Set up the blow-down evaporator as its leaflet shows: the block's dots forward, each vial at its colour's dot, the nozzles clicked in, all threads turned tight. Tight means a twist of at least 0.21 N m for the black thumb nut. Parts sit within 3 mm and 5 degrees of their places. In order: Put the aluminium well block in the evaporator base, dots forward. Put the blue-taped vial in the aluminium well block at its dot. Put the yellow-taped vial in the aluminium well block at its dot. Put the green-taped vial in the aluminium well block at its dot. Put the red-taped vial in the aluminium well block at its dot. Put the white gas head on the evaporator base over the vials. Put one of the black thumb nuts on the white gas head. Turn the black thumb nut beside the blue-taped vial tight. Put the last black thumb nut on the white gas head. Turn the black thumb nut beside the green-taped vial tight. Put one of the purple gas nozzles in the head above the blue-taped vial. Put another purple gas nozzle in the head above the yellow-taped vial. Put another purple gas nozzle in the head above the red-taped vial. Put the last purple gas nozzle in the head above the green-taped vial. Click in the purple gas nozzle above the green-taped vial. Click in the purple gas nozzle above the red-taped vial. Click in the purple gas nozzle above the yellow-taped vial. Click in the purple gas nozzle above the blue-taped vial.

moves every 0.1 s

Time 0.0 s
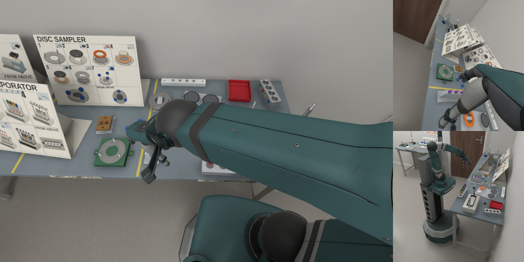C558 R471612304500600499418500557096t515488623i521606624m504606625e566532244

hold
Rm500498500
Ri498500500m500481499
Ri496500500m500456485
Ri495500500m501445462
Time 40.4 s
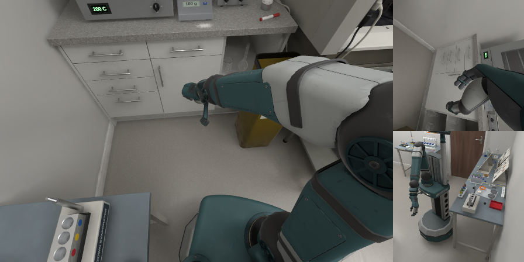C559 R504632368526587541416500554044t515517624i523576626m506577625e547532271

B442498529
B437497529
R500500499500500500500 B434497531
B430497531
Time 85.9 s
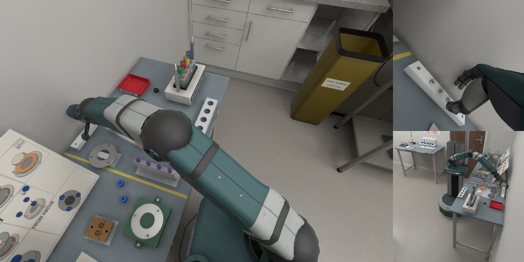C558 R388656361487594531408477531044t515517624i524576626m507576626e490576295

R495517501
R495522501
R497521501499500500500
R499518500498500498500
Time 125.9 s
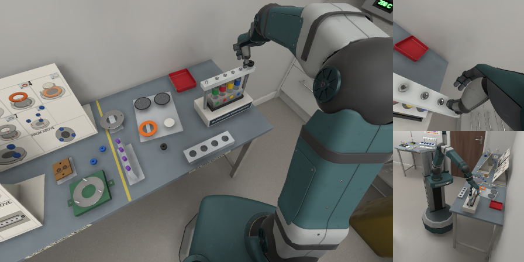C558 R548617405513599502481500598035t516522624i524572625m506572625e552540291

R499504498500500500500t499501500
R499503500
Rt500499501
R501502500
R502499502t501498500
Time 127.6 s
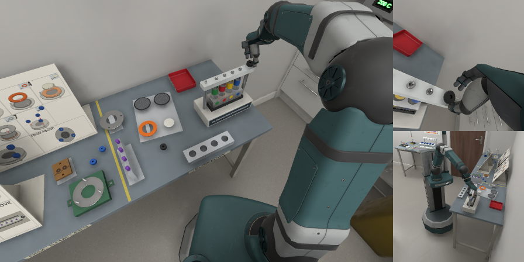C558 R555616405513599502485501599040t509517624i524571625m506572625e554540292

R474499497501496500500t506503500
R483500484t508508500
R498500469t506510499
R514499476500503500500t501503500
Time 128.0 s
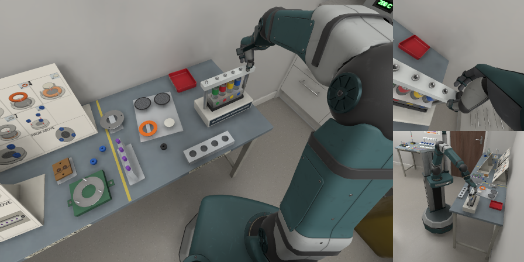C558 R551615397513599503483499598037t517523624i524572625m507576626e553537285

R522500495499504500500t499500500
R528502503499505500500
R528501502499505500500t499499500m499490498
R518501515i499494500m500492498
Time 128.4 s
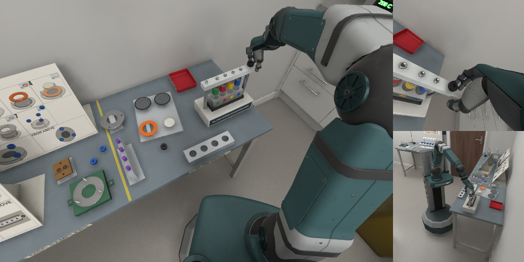C558 R560615399513599501489500599038t516522624i525578626m506571625e554537285

R505502531i499490499m500499499
R489501524500498500500m500502500
R479500505501496500500i500499500
R475498496501495500500i500501500
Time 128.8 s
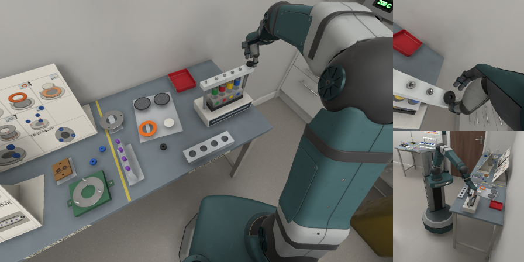C558 R555616406513599502485500599040t509517624i524571625m506572625e554540292

R474499496500495500500t507503500
R483500483t509508500i500501500
R498500469500500500500t506510499
R514499476501503501500t501503500
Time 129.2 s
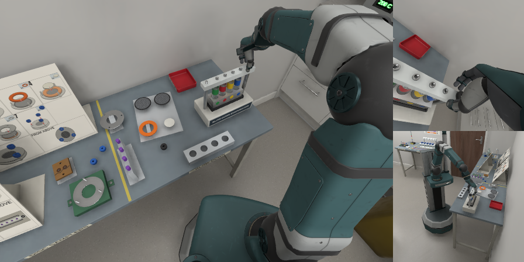C558 R551615397513599503482500598037t517522624i524572625m507576626e553537285

R522499495500505500500t499500500
R528502503499506500500t498499500m499493499
R529501502499505500500m498490499
R519501516m499492499
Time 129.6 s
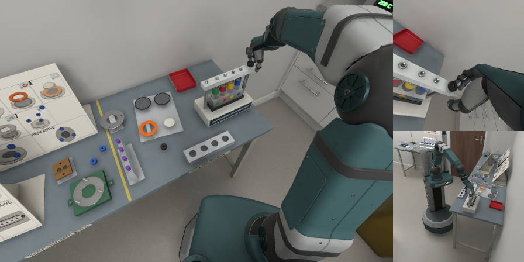C558 R560615399513599502489500599038t515522624i525578626m506572625e554537285

R504501531500500500500i498491499m500498499
R489501524500498500500m500501500
R479500504500496500500i500499500
R475499496501495500500i500501500
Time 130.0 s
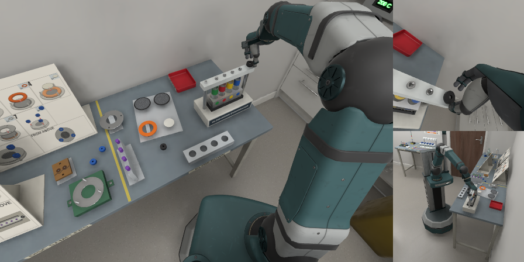C558 R555616405513599502485500599040t508517624i524571625m506571625e553540292

R474500498501495500500t507503500m500501500
R482500493t509508500
R496500485t507511500
R511499487500502500500t502505500
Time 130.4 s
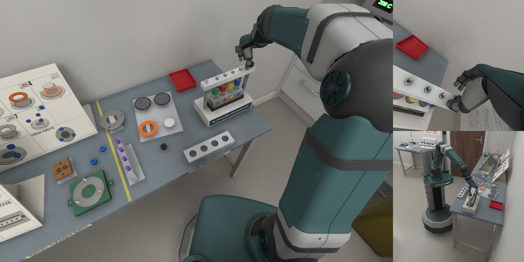C558 R550616401513599503482500598035t517523624i524572625m506572625e552538288

R519499497500504500500t499500500
R515501502
Rt498498500
hold
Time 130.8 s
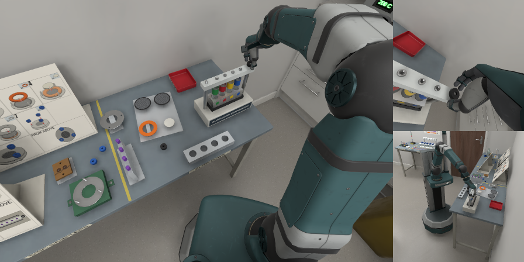C558 R555616401513599502485500599036t515522624i524572625m506572625e554538288

hold
hold
R501500500
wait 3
R502500493500501500500
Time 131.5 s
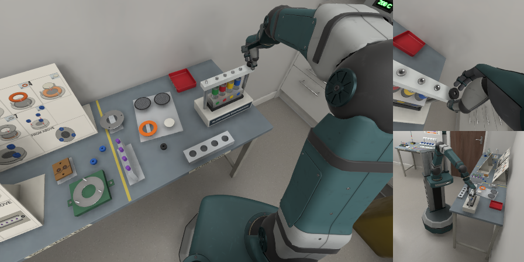C558 R555616401514599502485500599036t515521624i524572625m506572625e554538288

R505500487
R513500488500503500500
R520500496499504500500i500497500
R515501516i499492500
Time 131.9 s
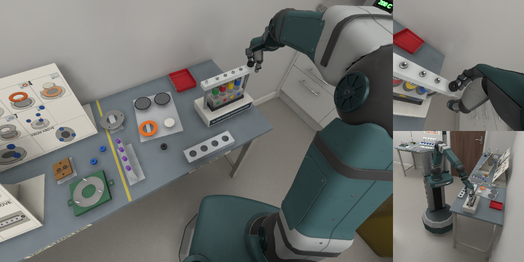C558 R560616398513599502489500599040t515521624i525579626m506573625e555537284

R502501531500500500500i499490499
R488501523500497500500i499496500
R479500504500496500500i500501500
R475498496501495500500i500502500
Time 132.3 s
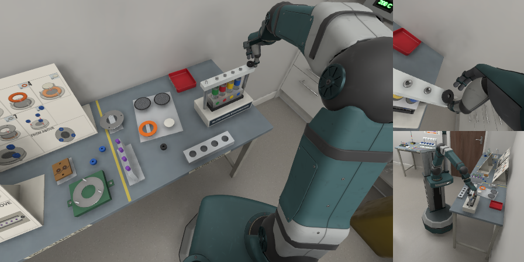C558 R557616406513599501486501599038t510519624i524571625m506573625e554540292

R474499496501496500500t506502500
R484500483t508508500
R498500469t507511499
R513499476500503500500t502504500
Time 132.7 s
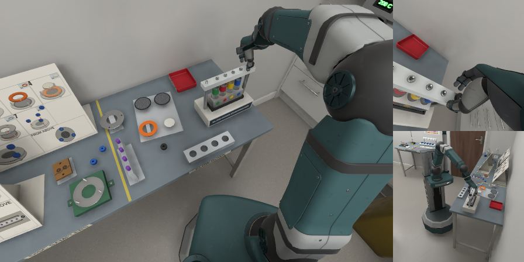C558 R551616399513599503483500598036t516522624i524572625m506573625e553537285

R521499495499504500500t499500500
R528501503499505500500m499492498
R529501502500505500500m499490498
R519501516i498494500m500492499
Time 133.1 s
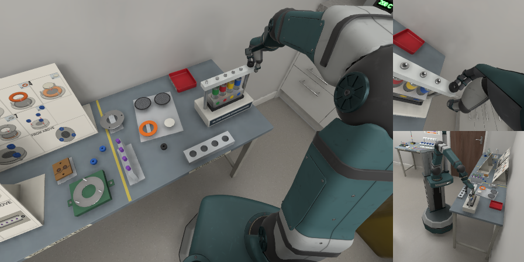C558 R560616398513599502488499599039t516522624i525580626m506573625e555537284

R504501531i498491499m500499500
R489501524499498500500
R479500504500496500500i500499500m500502501
R474499495501495500500i501501500
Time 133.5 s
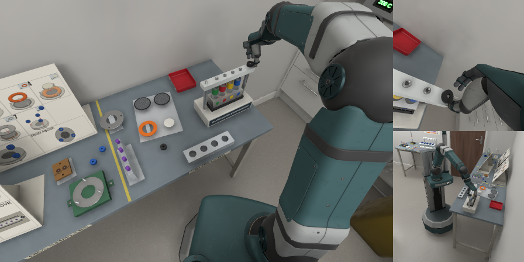C558 R557616406513599501486501599037t510520624i523571625m506571625e554540292

R474499496501495500500m500501500
R484500484t508507500i500501500
R499500469500500500500t507510500
R513499476500503501500t502504499
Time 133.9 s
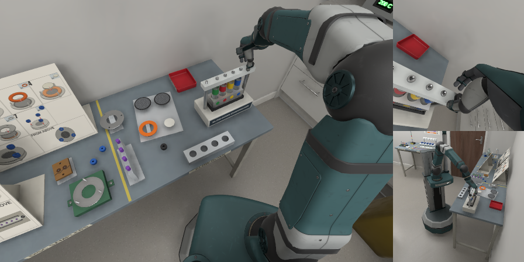C558 R551616399514599503482500598036t516521625i524572625m506572625e553537285

R521499495500505500500t499500500
R528502503499506500500m499491499
R529501502499505500500m499490498
R519501516i499494500m499492499
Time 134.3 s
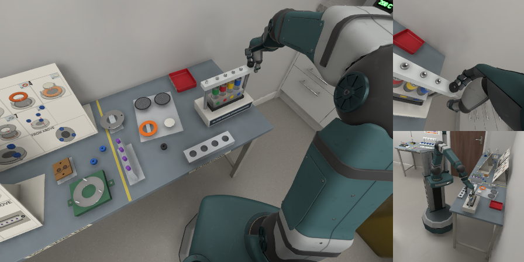C558 R560616398513599502489500599040t515522624i525580626m507572625e555537285

R505501531500500500500i498490499m500499500
R489501523500498500500i499496500m500502501
R479500504500496500500i500499500m500503500
R475498496500495500500i500501500
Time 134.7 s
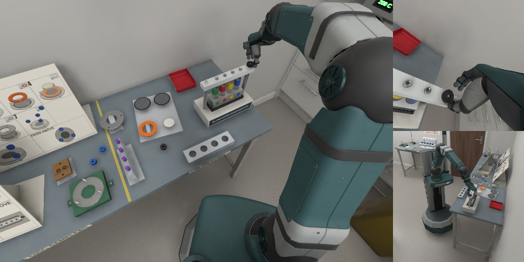C558 R557616406513599501486500599037t510520624i523571625m506572625e554540292

R474499496500495500500
R482500483t511505500
R496499468501500500500t514510500
R513499476501503501500t505505499
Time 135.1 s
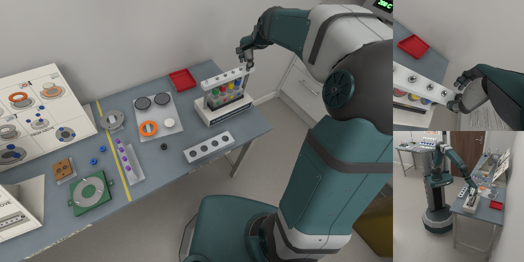C558 R551616399514599503482500598037t516521624i523572625m506573625e553537285

R523500495500505501500t499501500
R529502504499506500500m499492499
R532501501499505499500t498499500m498489498
R522500506500498496500m499491498
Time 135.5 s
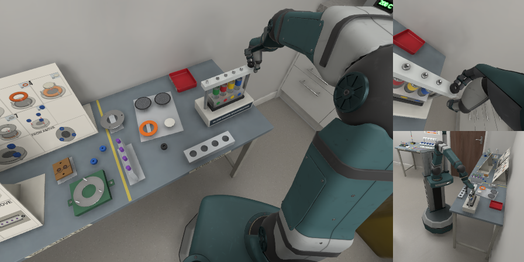C558 R559616398514599502488500599040t516522624i525580626m507573625e555537284

R508501514501491492500i498491499m500498500
R496501512501488492500m500502500
R489500504502489493500i500499500m500502501
R488499498502490494500i500501500
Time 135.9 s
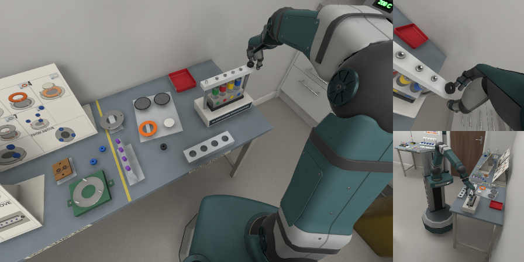C558 R559616402523597506474500597035t516522624i523571625m506572625e554538287

R489499497502491494500
R492501498502490493500
R496501499503489492500
R498500499503492494500
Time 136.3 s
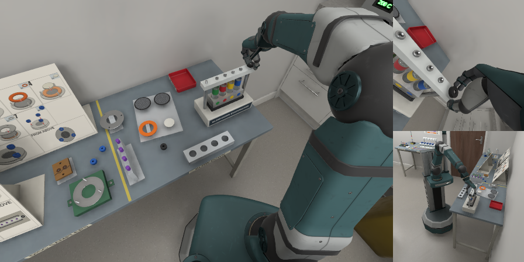C558 R557616401532594514460500592036t516522624i523572625m506572625e553537285

hold
hold
hold
Rt500505500i500495500m500495500
Rt500510500i500490500
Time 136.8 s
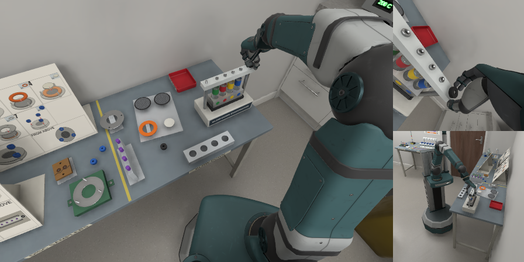C558 R556616401533593516457500590034t516522624i523571625m506571625e553537285

Rt500506500i500496500m500495500
Ri500498500m500495500
Rt500503499i500497499m500498499
Rt501515496i499491498m500493497
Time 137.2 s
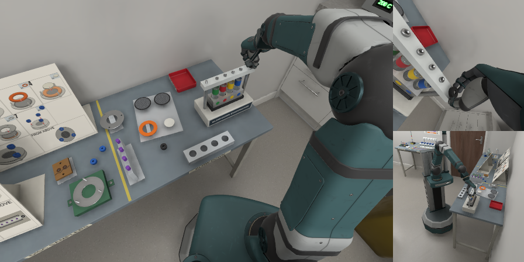C558 R556616401533593516457500590023t516528624i524567625m506564625e553537285

Rt502525491i498485496m500489495
Rt503528489i498484495m499489495
Rt503522493i498486496m500493497
Rt503519494i498487496m500495498
hold
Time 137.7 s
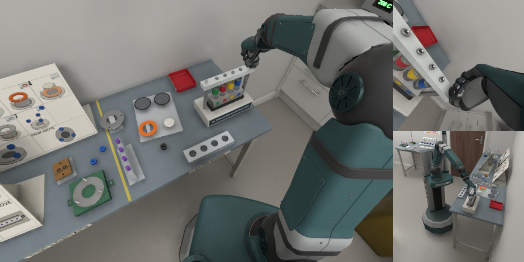C558 R556616401533593516457500591018t515531624i524566625m506561624e553537285

Rt503522492i498485496m500494498
Rt503525490i498484495m500492497
R500500500499501501500t503524491m500493497
R501500500498506505500t504526490m499492497
R501499501496511509500i497484495
R501499501496513510500t504524491m500493497
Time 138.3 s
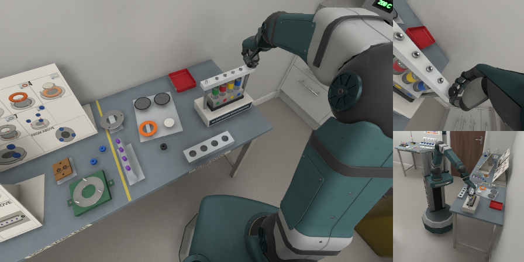C558 R556616401528595511465500594017t514531624i525565625m506560624e553537286

R501499501496514510500t505520493i497486496m500496498
R502499501497514511500t506521493
R502499501498514510500t507519494i497488496
R502499500499514510500t508518494m500497499
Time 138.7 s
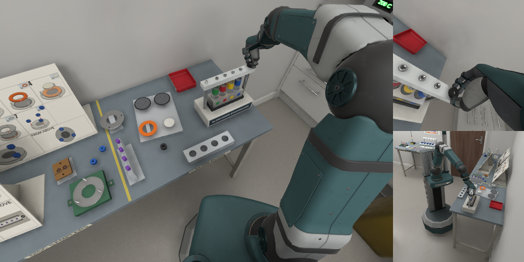C558 R556616401515599502484500599017t511530624i525564626m506561623e554538288

R502499500499515510500t509517495i497489497
R502499500500515510500t511516495i497490497
R502499500500514510500t512517494i497489496
R502499500501514510500
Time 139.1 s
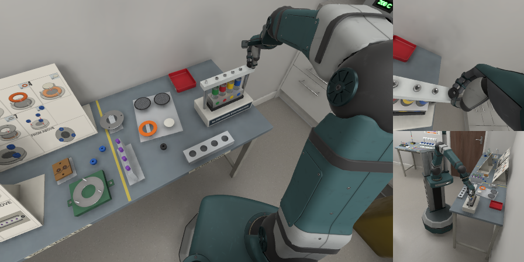C558 R556616401500600500504500600017t510531623i524565626m506561624e554538288

R501499500501515510500t513519494i498488496m500496499
R501499500502515510500t514525491i498486496m500493498
R501499500502514510500t515528489i498484495m500491497
R501499500503514510500
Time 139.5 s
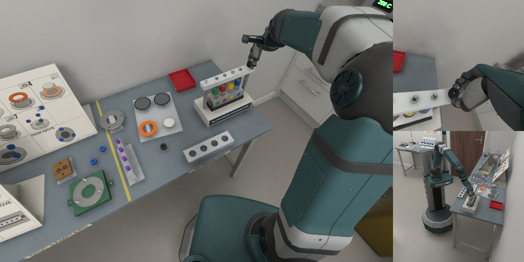C558 R556616401486599503525500597017t510531623i524564626m506561624e554538287

R501500500504514510500t515526490m499492497
R501500500504515511500t516523491i497487495m499494497
R501500500504514510500t516520493i497488496m500495498
R501499501503509507500t515517495i497489496m500497499
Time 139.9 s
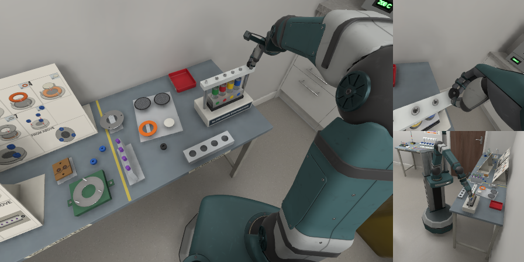C558 R556616401473596512543501590016t510531623i524564626m506561624e555537284

Rt515516495
Rt514516495i498489496
R500499502501500500500
Rt515518495
Rt516521493i498487495m500494498
Rt513517495i498490497m500495499
Rt504506499i499497499m500499500
Rt500499500i500501500m500501500
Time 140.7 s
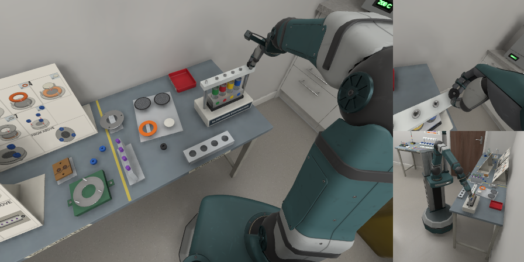C558 R556616401472595514545500589018t509530623i524564626m506562624e555536284

Rt500497500i500503500m500504500
R500500501t501495500i500505500m500505500
Rt505492501i500508500m500510501
Rt507493501i500506500
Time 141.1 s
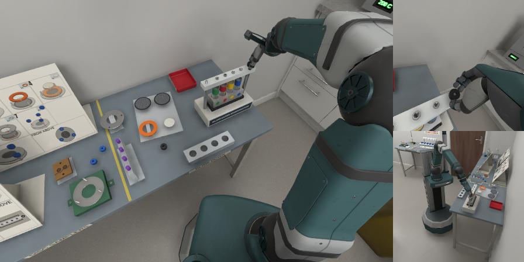C558 R556616401472595514546500589032t511523624i524571626m506570625e555536284

Rt505496501i500503500m501505501
Rt502499500
Rt500501500
Rt500501500
R500500500500498498500
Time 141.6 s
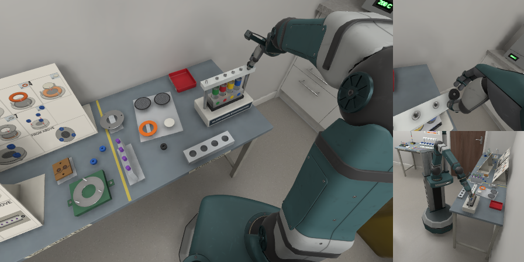C558 R557616401472595515546500589037t515521624i524572626m507573625e555536284

R500500500500495496500
R499500500500491493500
R499499501499488490500
R498499501499487489500
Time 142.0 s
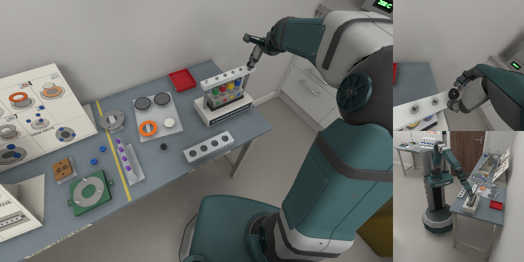C558 R557616401480597511535496594036t515521624i524572626m507573625e555537284

R498500500499487489500
R498500500500486489500
R498500500500486489500
R498500500500486489500
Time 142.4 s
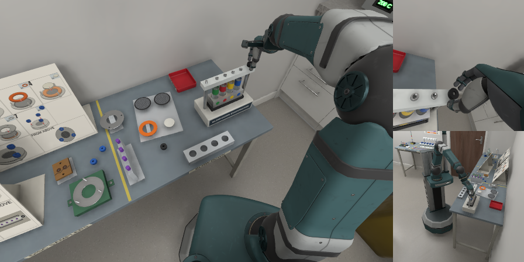C558 R557616401494599508514493599036t515521624i524572626m507573625e554537285

R498500500499486489500
R498500500499487489500
R499500500500487489500
R499500500500486489500
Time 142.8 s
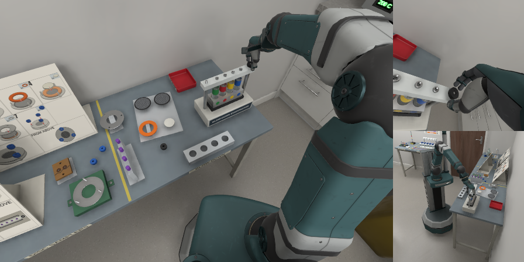C558 R556616401509599508493493599036t515521624i524572626m507573625e554537285

R498500499500486489500
R498500500500487489500
R499500500500487489500
R499500500500487489500
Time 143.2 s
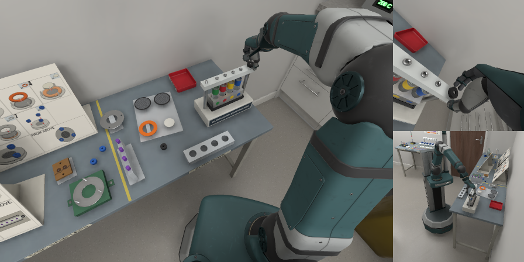C558 R557616401523597511472495596036t515521624i524572626m507573625e554537285

R498501499500487490500
R498500499500490492500
R499500500500493495500
R500500500500497497500
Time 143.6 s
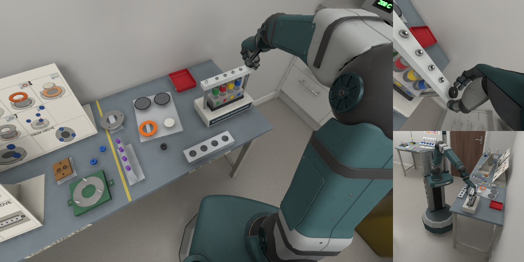C558 R556616401533593515458500591036t515521624i524572626m507573625e553537285

hold
R500499500500500500500
Rt500505500i500495500m500494500
R500500500m500490500
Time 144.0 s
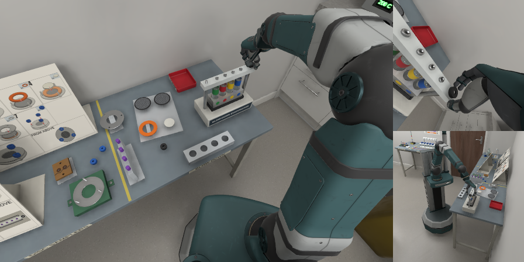C558 R556616401533593516457500590034t515522624i524571626m507571625e553537285

Rt500505500i500494500m500495500
Rt500505500i500494500m500495500
Rt500504500i500497500
Rt500502500m500499500
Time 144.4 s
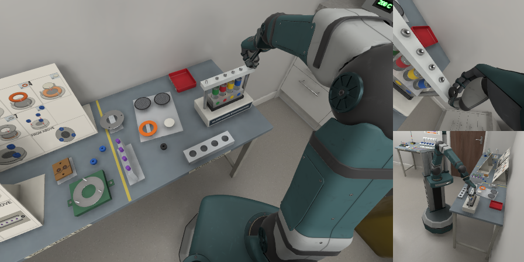C558 R556616401533593516457500590022t515528625i524566626m507564626e553537285

Rt501510497i499493498m500495498
Rt502521493i498487496m499490495
Rt503527489i498484494m499487494
hold
Rt502520493i498486496m500492497
Rt503522493i497485496m500492497
Rt503524491i497484495m500491496
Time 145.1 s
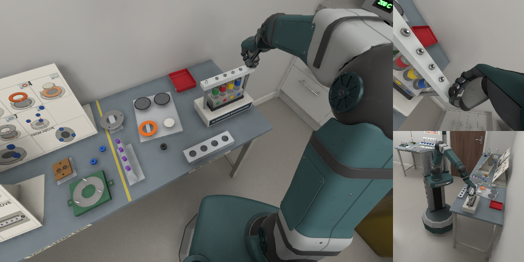C558 R556616401533593516458500591018t515531624i524565626m506561624e553537285

R500500500499501501500
R501500500498506505500t502521493i498487496m499492497
R501499500497511509500t502518494m499494497
R501499500496513510500t502514496i498490497m500496498
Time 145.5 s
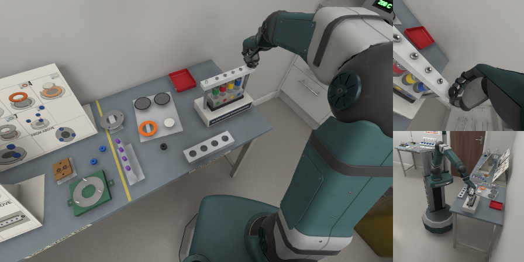C558 R556616401526596510468500595017t513531624i525565626m506560624e553537286

R501499500496513510500t503510497i498491497m501498499
R501499500497514510500t504511497m500497499
R502499500498514510500t505514496i498490497m500495498
R502499500499514510500t507519494i497488496m500492497
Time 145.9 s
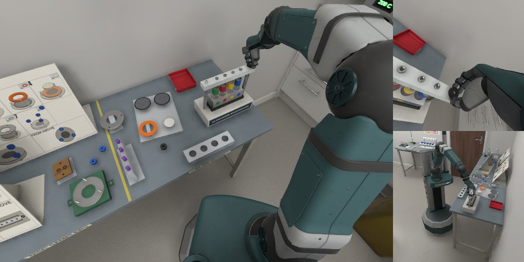C558 R556616401513599502487500599018t511531624i525565625m506561624e554538287

R502499500499514510500t508521493i497486496m500491497
R502499500500515510500t509522493
R502499500500515510500t511521493
R502499499501514510500i497488496m499492497
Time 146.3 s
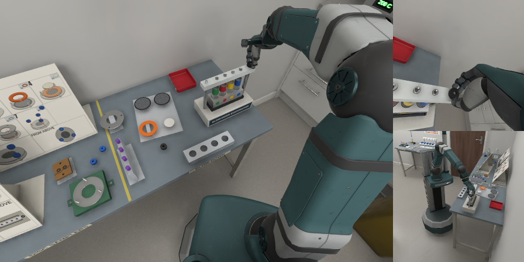C558 R556616401498600500507500600016t508531623i525563625m507561624e554538288

R502499499501514510500t514517495i497490497m499493498
R502499499502515510500t514515496i498491497m499495498
R503500499502515510500t514513497i498491497m500495499
R502500499503514510500t513511498i498492498m500496499
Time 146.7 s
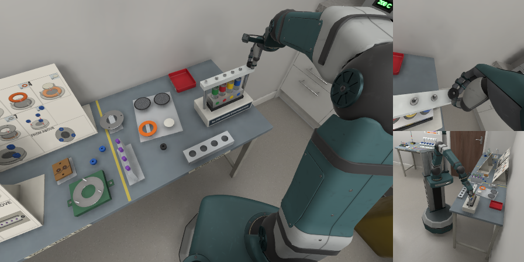C558 R556616401484599504527500596016t508531623i524564626m506561625e554538287

R501500499504514510500t513509498m500497499
R500500499504514510500t512508499i498493498
R500500499504513510500t512506499i499494498m500498499
R500500500503509507500t512505499i499495498
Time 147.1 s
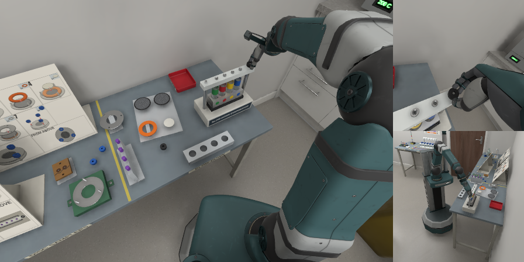C558 R556616401472595513545500590017t508531623i524564626m506561625e555537284

hold
Rt510509498i499494498
Rt512515496i498491497m500495498
Rt509514497i499492498
Rt503505499i500497499m500498499
Rt500498500i500501500m500501500
Rt500496500i500504500m500504500
